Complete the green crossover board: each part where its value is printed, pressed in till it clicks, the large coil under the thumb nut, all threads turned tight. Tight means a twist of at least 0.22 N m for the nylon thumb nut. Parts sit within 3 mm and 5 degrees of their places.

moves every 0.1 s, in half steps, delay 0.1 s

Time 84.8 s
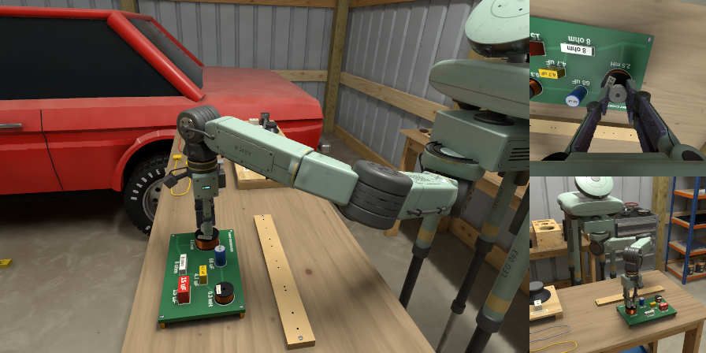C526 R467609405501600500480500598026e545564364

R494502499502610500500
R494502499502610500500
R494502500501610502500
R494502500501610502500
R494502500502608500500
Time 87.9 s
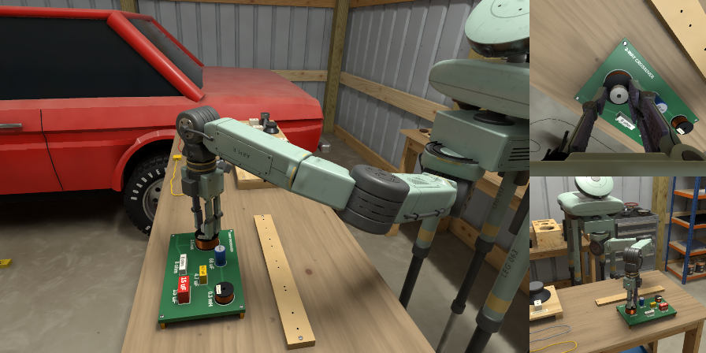C526 R466610405500600500586500449035e545565364

R500500500500388500500
R500500498500392500500
R500498498500390500500
R502500500500390500500
R500500500500390500500
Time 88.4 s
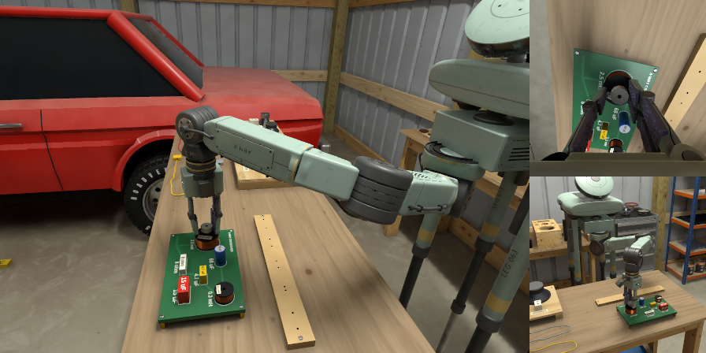C526 R466610405500600500588500547035e546561365

R500500500500388500500
R500500498500390500500
R502500500500390500500e503488503
R502500500500392500500e500498500
R500500500500390500500
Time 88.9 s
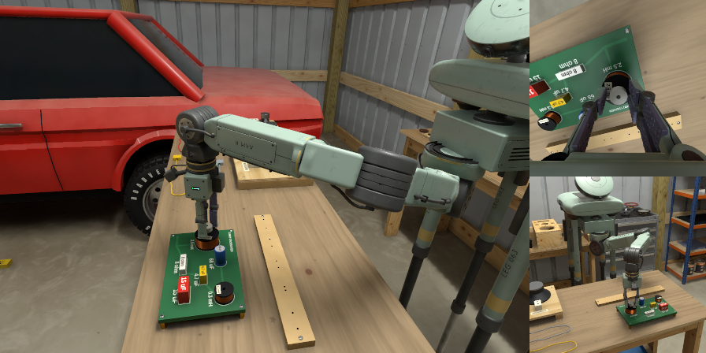C526 R466610405500600500505500600035e547557366

R500500500500392500500e500500500
R502498500500388500500e499506498
R500500500500388500500
R500500500500392500500e498498501
R500500502500390500500e498504500
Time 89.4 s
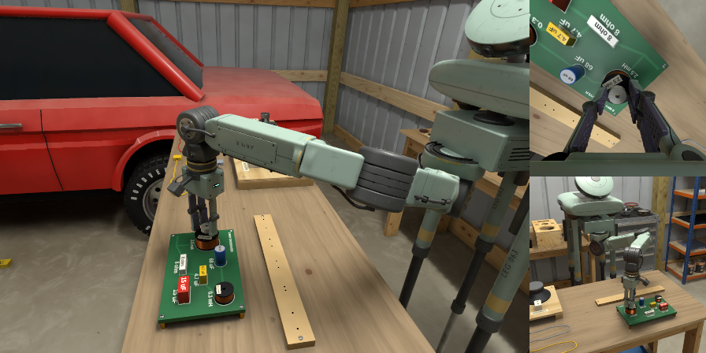C526 R466610405500600500417500556035e547557366

R500500502500390500500
R500500500500390500500
R500500500500390500500
R500500500500398500482
R500500500500436498500
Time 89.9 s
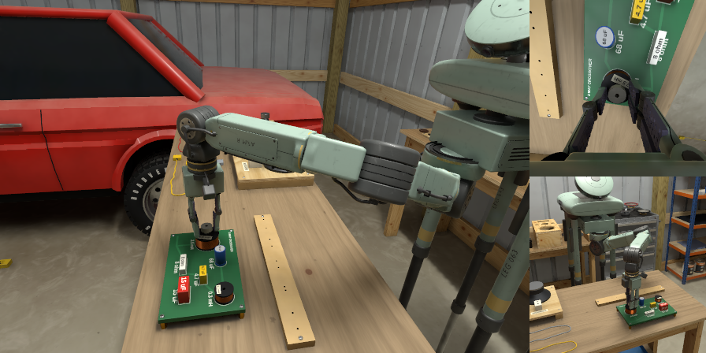C526 R466610405500600500409500458035e548554367

R500500500500486500500
R500500500500544500500
R500500500500588500500
R500500500500608500500
R499500498500612500500
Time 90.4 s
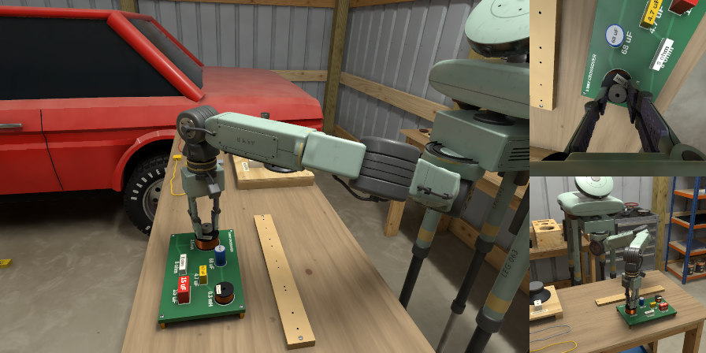C526 R466610405500600500407500462028e548554367

R499500498500610500500
R497500497500608500500
R497500497500612500500
R495500497500610502500
R495500497501610502500
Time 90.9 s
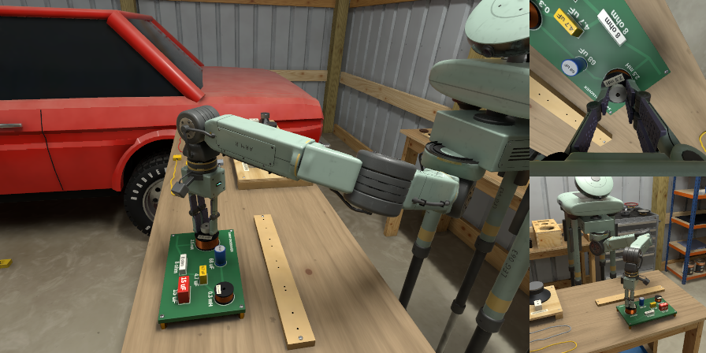C526 R467610405501600500421501561026e546559365

R495500497501608502500
R492500498500610502500
R492500498501610502500
R492500500501612502500
R492500500501612502500
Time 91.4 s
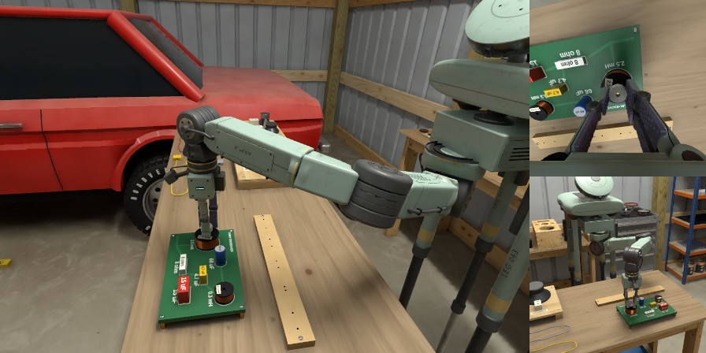C526 R467610405501600500510500600026e545564364

R494500500501612502500
R493500502501610502500
R493500502502612500500
R493502502502610500500
R495502505502610500500
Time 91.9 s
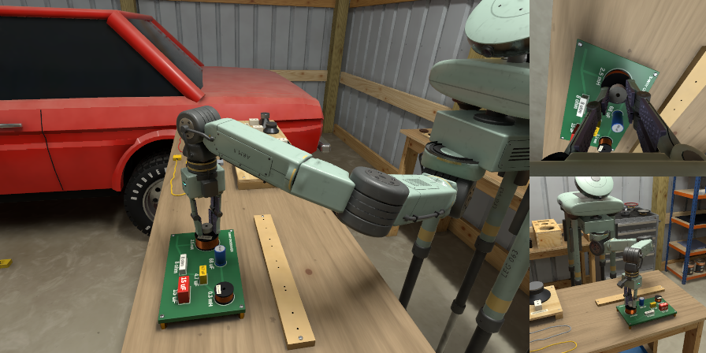C526 R467610405501600499591500542026e544567364

R495502505502610500500e500502500
R497502505502612500500
R497502505502612499500
R497502503502612499500
R499502504502614499500
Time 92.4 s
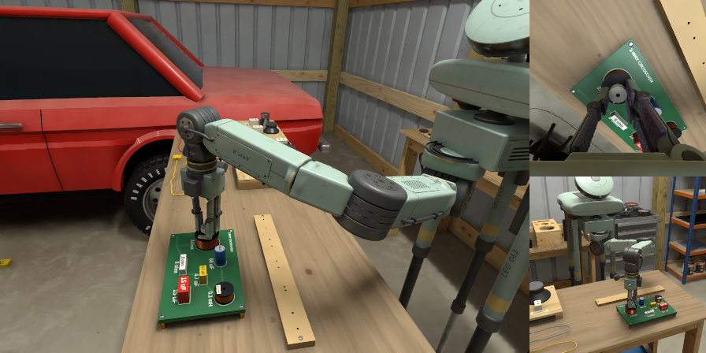C526 R466610405500600499583500445026e544569364

R499502504502612500500e502490500
R499502504500610500500e506480501
R501502502500610500500
R501502502500602500500
R500502502500566498500
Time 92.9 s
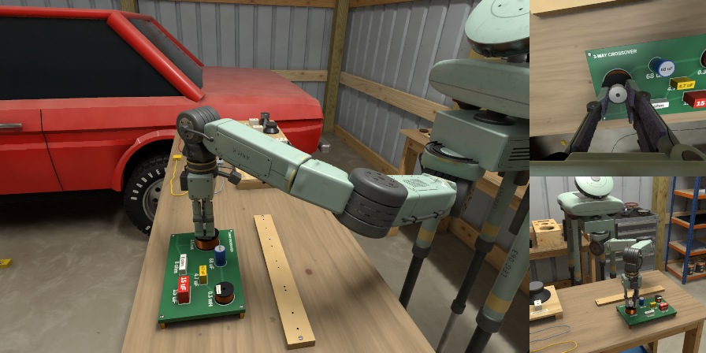C526 R466610405500600500495500400026e544568364

R500502500500524498500
hold
hold
R500500500500498500510
R500500500500488500509
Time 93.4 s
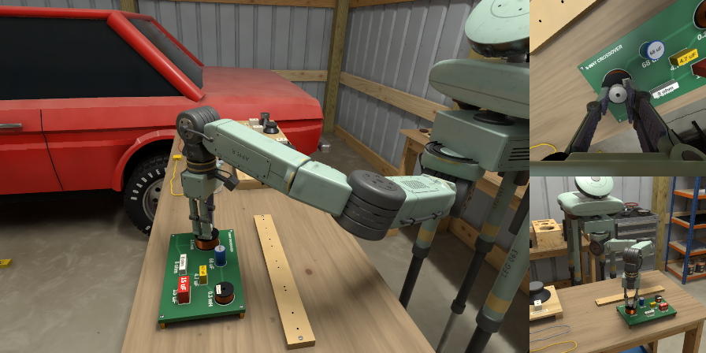C526 R466610405500600500466500406026e544569364

R500500500500450500500
R500500500500412500500
R500500500500396500500
R500500500500392500500
R498500500500390500500
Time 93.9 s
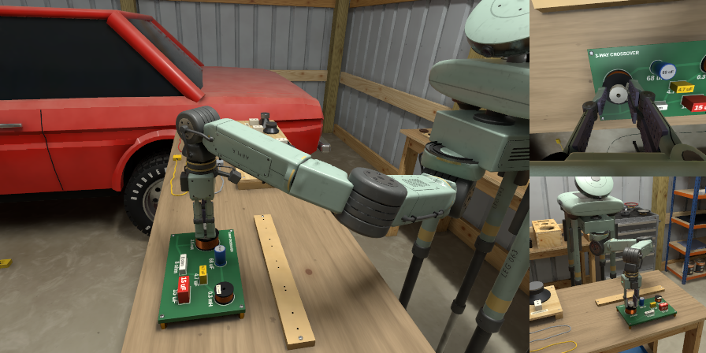C526 R466610405501600500520500402035e544567364

R498498500500388500500
R500500500500390502500
R500500500500390502500
R500500498500388500500
R500500498500388500500
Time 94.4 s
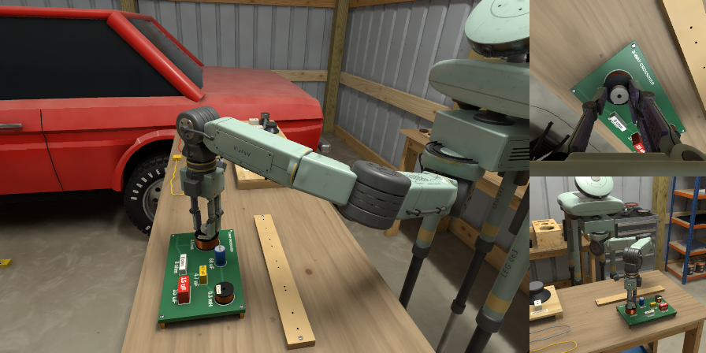C526 R466610405500600500594500466035e545563364

R500500500500390500500
R500500500500390500500
R500498500500392500500
R500500498500392500500
R500500498500390500500
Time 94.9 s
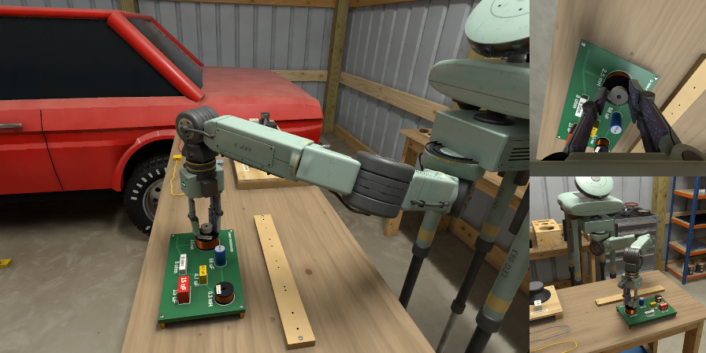C526 R466610405500600500577500564035e546559366

R500500500500390500500e504496499
R502500500500388500500
R502500500500388500500e502496500
R500498500498390500500e500506498
R500500500500392500500
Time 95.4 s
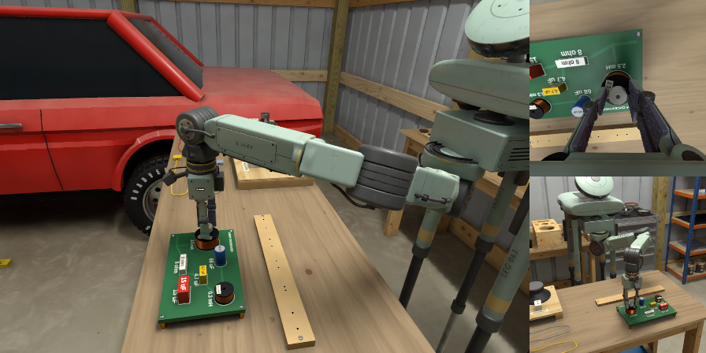C526 R466610405500600500483500599035e547557366

R500502500500388500500e502496500
R502500500500390500500e499504498
R501500502500390500500
R500500500500388500500e500496502
R500500500498388500500e498506501
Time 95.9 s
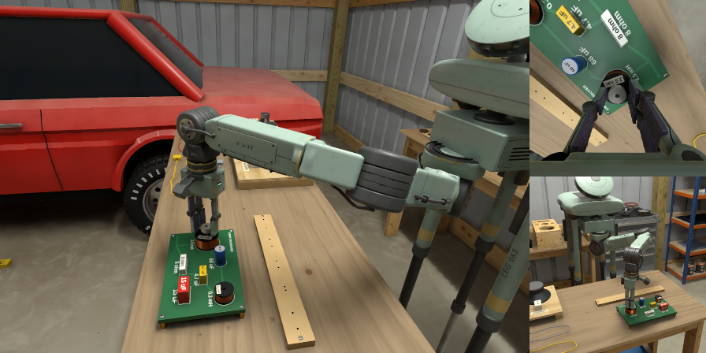C526 R466610405500600500407500538035e547557366

R500500502500390500500
R500500502500390500500
R500498500500396500482
R500500500500438500500
R500500498500488500500
